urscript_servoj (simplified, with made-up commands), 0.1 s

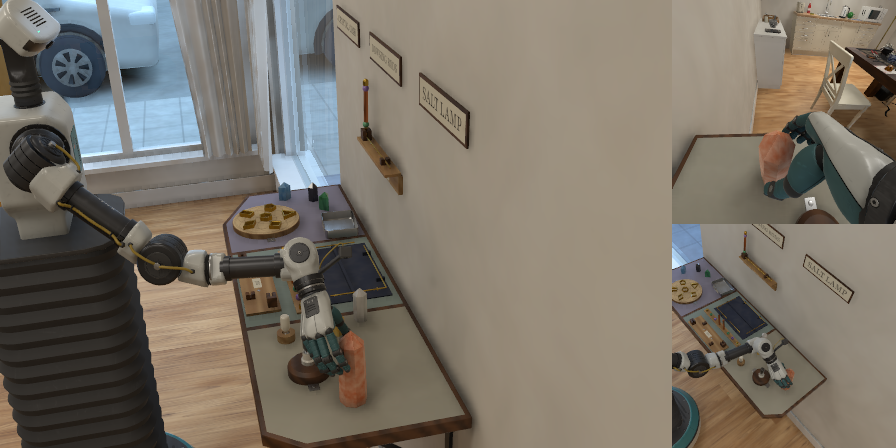R joints 42 17 48 -31 -75 117, 596 -531 120, 46 -19 -87, -38 -92 0, 80, tips 15 -1 124, 21 94 125, 4 94 125, -13 93 122, -27 93 108. Torso joints 445. Base. Camera 347 -1784 1049, 17 88 -44, 98 -21 -4
servoj([0.7409, 0.2998, 0.8300, -0.5409, -1.3030, 2.0385])
rq_move(44)
set_thumb([0.015, -0.001, 0.124])
set_index([0.021, 0.094, 0.125])
set_middle([0.004, 0.094, 0.125])
set_ring([-0.013, 0.093, 0.122])
set_little([-0.027, 0.093, 0.108])
set_torso([0.445])
set_base([0.000, 0.000, 0.0000])

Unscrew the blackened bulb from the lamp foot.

servoj([0.6583, 0.3129, 1.0370, -0.5037, -1.4193, 1.9844])
rq_move(45)
set_thumb([0.015, 0.000, 0.124])
set_index([0.021, 0.093, 0.125])
set_middle([0.004, 0.093, 0.125])
set_ring([-0.012, 0.093, 0.121])
set_little([-0.027, 0.095, 0.107])
set_base([0.000, 0.000, 0.0001])
